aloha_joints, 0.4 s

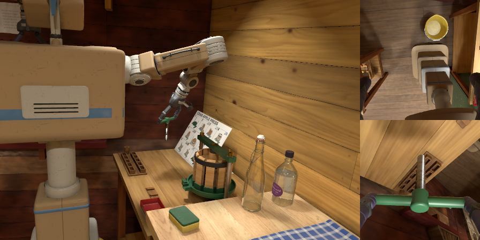R joints 52 122 -69 129 -42 17 -18, 234 -478 1119, 38 27 -89, -59 81 -1, 110, tips 0 -64 147, 0 63 147. L joints 157 -9 -147 71 -48 83 -104, 391 123 1392, 0 0 -100, 0 -100 0, 126, tips 0 75 146, 0 -74 147. Torso joints 659. Base. Camera -1060 -61 1476, 91 -34 -25, -33 -94 6
[2.743, -0.153, -2.561, 1.239, -0.841, 1.443, -1.817, 1.00, 0.000, 0.075, 0.146, 0.000, -0.074, 0.147, 0.915, 2.127, -1.206, 2.259, -0.736, 0.288, -0.323, 0.87, 0.000, -0.064, 0.147, 0.000, 0.063, 0.147, 0.659, 0.000, 0.000, 0.000]

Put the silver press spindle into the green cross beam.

[2.740, -0.155, -2.563, 1.236, -0.840, 1.443, -1.817, 1.00, 0.000, 0.075, 0.146, 0.000, -0.074, 0.147, 0.851, 2.377, -1.295, 2.039, -0.761, 0.707, -0.821, 0.75, 0.000, -0.046, 0.149, 0.000, 0.035, 0.149, 0.659, 0.000, 0.000, 0.000]
